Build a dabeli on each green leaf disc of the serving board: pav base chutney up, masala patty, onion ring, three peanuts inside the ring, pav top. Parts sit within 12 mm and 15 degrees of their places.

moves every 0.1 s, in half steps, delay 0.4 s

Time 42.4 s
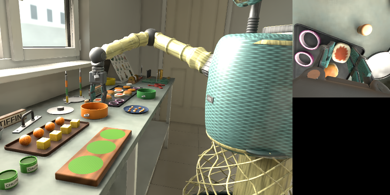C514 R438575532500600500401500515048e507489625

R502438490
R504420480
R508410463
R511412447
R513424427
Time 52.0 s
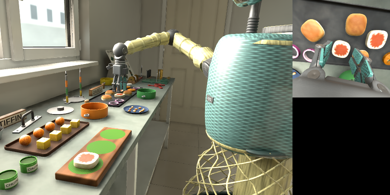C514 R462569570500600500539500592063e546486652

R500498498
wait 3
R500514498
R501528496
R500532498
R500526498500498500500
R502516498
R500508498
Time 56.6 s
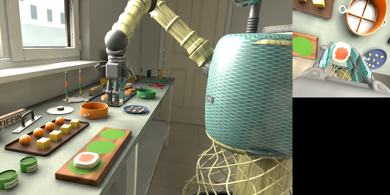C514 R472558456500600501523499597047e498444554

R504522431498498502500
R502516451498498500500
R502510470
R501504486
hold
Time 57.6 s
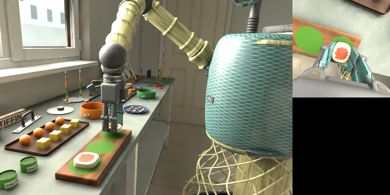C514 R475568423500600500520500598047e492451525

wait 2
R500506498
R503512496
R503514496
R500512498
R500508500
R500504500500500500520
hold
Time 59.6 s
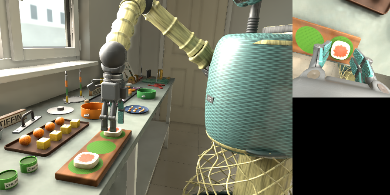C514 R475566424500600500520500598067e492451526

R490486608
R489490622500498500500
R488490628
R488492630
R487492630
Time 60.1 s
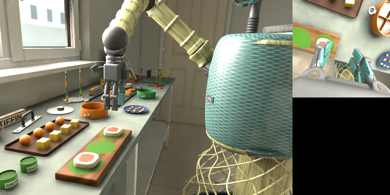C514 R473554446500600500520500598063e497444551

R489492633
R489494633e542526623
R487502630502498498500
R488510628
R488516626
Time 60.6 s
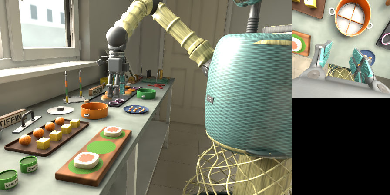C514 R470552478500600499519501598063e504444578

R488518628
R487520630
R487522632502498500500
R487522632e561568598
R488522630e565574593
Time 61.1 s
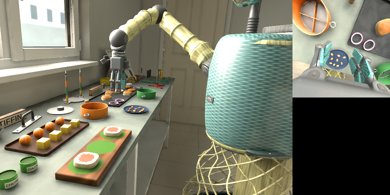C514 R467554513500600499518501598063e516454611

R487522632e568576585
R487522632e568580577
R488522630e567586571
R487522630
R489520624
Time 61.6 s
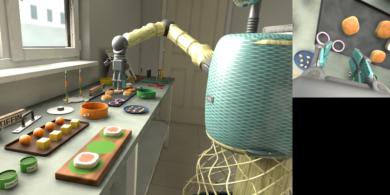C514 R464560548500600499517501599063e534471639

R490518610504498501500e552598545
R490514590e538600534
R491512574e530586524
R495508554502500498500e521552515
R497504534e511526506
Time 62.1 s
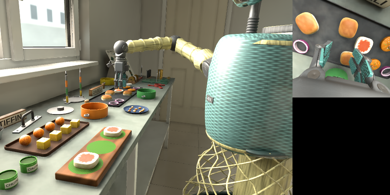C514 R461566585500600499516501599063e555502660

R499500516
hold
hold
hold
hold
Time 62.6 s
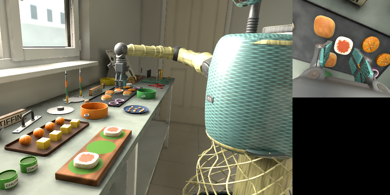C514 R460569598500600499516501599063e560515664

hold
hold
Re502492500
Re500482498
Re502478498
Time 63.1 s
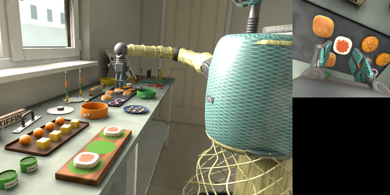C514 R460569598500600500516500599063e560516664

Re502480498
Re504476499
R500498500e501472496
Re503468496
Re501464494
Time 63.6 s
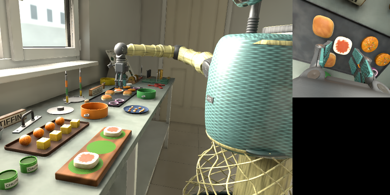C514 R460569598500600500516500599063e560513664

Re502458492
hold
Re502488498
hold
hold
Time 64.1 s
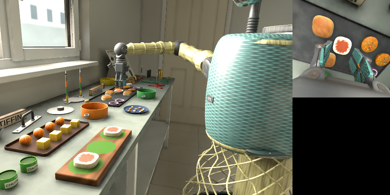C514 R460569598500600500516500599063e561502662

R500502498
R500516500e497522504
R500528500e496542507
R498534500e496546507
R498528500e497538505
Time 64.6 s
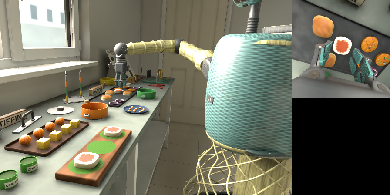C514 R460569598500600500516500599063e561501662

R500518498e499528504
R503506496e500518502
R500502498
hold
hold
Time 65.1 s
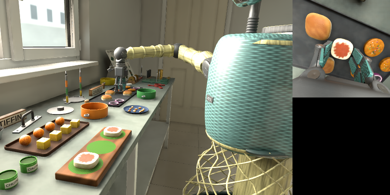C514 R460576598500600500516500599063e560510663

R502498498500500500482
hold
hold
hold
hold
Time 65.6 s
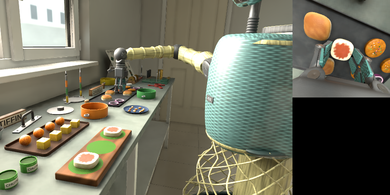C514 R460577598500600500516500599063e560512663

hold
hold
hold
R500482498e498506500
R499460496e500512502
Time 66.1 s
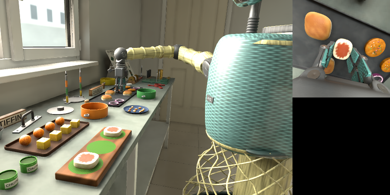C514 R460576598500600500516500599048e560512663

R500434490500498500500e494504499
R502418480500496500500e491488496
R502410460500492500500e482464490
R502412439500490500500
R504424419500486500500
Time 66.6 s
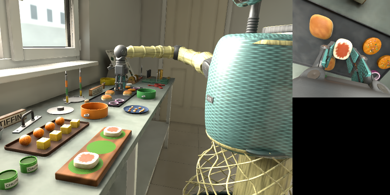C514 R460571598500600500516500599047e560513664

R508440404500482500500
R508464393500480500500
R505484385500478500500
R507498377500474498500
R509504369498470500500
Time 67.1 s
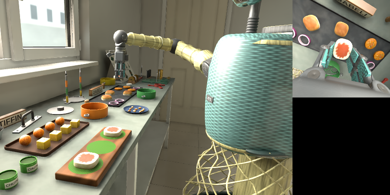C514 R460549583500600500506500600047e554501660

R510506363498470500500e429436430
R507506365498470500500
R507508365498468500500
R507506365498466500500
R507506365498466500500
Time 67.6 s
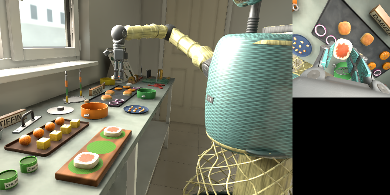C514 R462546550500600501482499598047e539478645

R507506365496468499500
R507508367496468501500e430476402
R507506367498466502500e431482398
R507506365498466500500
R507508365498466500500
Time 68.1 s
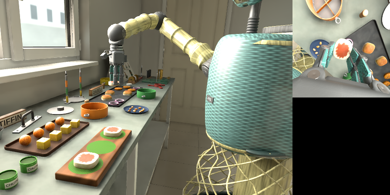C514 R465547510500600501451499587047e514460615

R507508367498468500500
R507510367498468500500
R507520367498468502500
R507530369498468502500
R506534371498470500500
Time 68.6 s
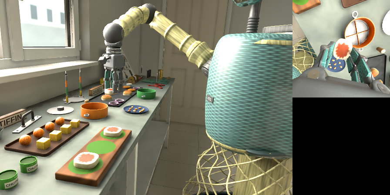C514 R467549474500600501427499568047e497456584

R506536371498472500500
R506540373498472502500
R506538373498472502500
R504536380498476502500
R504534391498480502500
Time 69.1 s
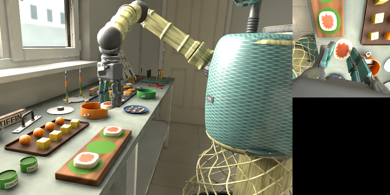C514 R469555443501600501412500547047e487459557

R502528409498482502500
R501522427498486502500
R500514449498492502500
R498508469498494502500
R497502485
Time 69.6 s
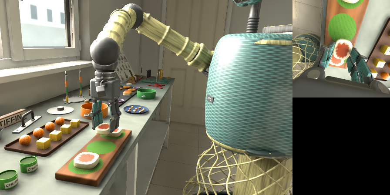C514 R471565411501600501403500526047e481468525

hold
R500500500
hold
hold
R498508502
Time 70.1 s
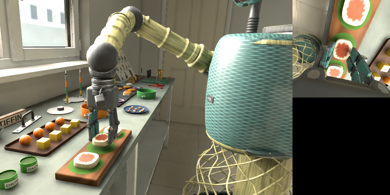C514 R471568400500600500402500519047e481473514

R497516504
R500518502
R502514500
R502508500
R500504500500500500520
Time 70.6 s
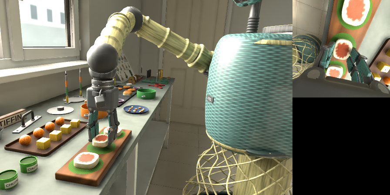C514 R471570401500600500402500519047e481474514

hold
hold
hold
hold
R500500500
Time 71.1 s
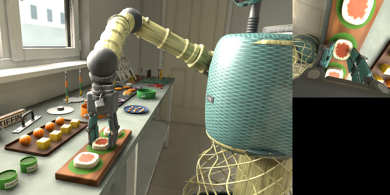C514 R471572401500600500402500519065e480475514

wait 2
Re510484492
Re527454479
Re541434468
Re548430463
Re551436461
Re551440460
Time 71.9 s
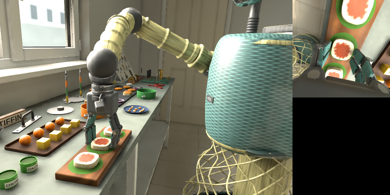C514 R471572401500600500402500519067e481474513

Re552446458
R500500500e554450456
Re554456454
Re554460454
R500498502e554464454
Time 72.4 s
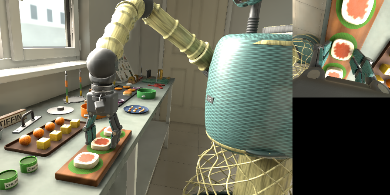C514 R471572401500600500402500519067e493457503

Re555468452
Re555472452
Re542482464
hold
hold
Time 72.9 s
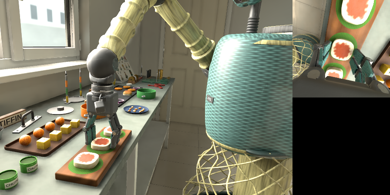C514 R471572401500600500402500519067e508445491

R500496502
R500482502e492496517
R501462506500502500500e484492538
R498444522500504500500e477486563
R496436540500508500497e473482582
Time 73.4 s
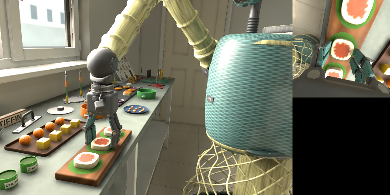C514 R471572401500600500402500519067e516441484

R497440556500510500500e463488601
R495454573500514498500e461494612
R491472592500518498500e479488604
R490486608500520500500e503474593
R492490619502524500500e518464590
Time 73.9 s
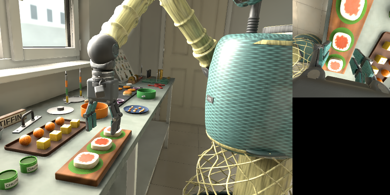C514 R470561406500600500403500522067e512438497

R492490629502528500500e524464591
R489492633500530498500e528466592
R489492634500530498500
R489490633502532500500
R489492633502532500500e538474583
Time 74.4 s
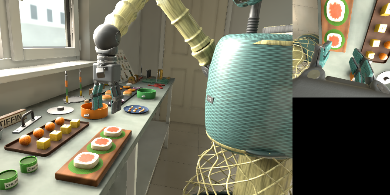C514 R468553435499600500409500541064e511430530

R489496633502532500500e541478578
R489498633502534500500e541482578
R489500634502534498500e542486576
R489500634502534498500e540488572
R487506630502534500500e539492567
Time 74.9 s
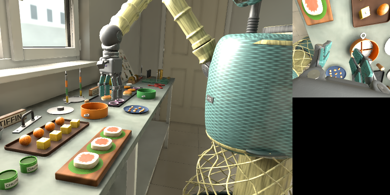C514 R466551467500600499423500563064e518424550

R488510628502534500500e536496563
R489516631502534500500e535498558
R487516632502534500500e534500554
R489518633504534501500
R489518633504532501500
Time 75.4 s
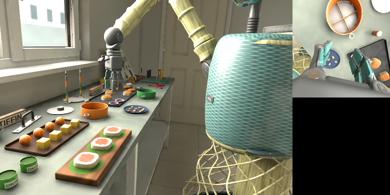C514 R463553507500600499449501586064e531421576

R489518633502532500500e528508551
R489518634502534500500e526508544
R487518634502534500500e524510542
R487518632504532501500
R487518634504530501500
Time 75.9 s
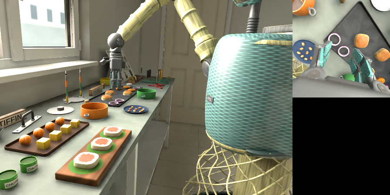C514 R460557538500600499475501597064e538422589

R489518634502530500500
R489518634502530500500e512518539
R489516633504528501500e508518530
R489514624504526501500e506520532
R489514614502522500500e504522531
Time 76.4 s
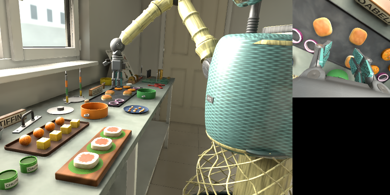C514 R457563578500600499507501600064e545428607

R490512596502518500500
R492510576502514500500
R495504554504510501500
R497502536504506501500
R497500516
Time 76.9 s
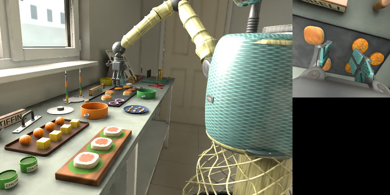C514 R455569610500600499530501595064e548435617

hold
hold
R502498500500500500500
hold
hold
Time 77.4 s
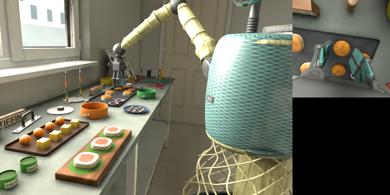C514 R454570621500600500536500593064e548437620

R500498498
hold
hold
hold
R500498498
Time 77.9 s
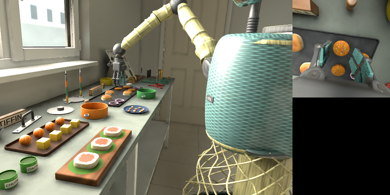C514 R454570621500600500536500593064e548437620

R498498498
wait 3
R500512500
R498526502
R496532501
R498526500
